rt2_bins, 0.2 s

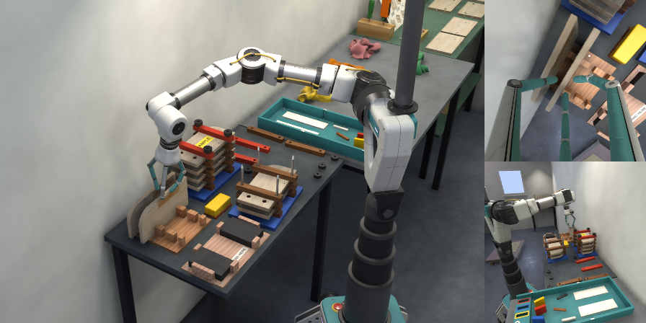R 711 -126 151, 15 -12 -98, -77 61 -19, 38, tips 0 -25 199, 22 13 199, -21 13 200. Base. Camera 626 1570 1437, -8 -82 -57, -99 10 0

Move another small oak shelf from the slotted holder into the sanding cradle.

0 128 129 120 128 128 128 200 128 128 128 128 128 128 128 128 128 128 128 128
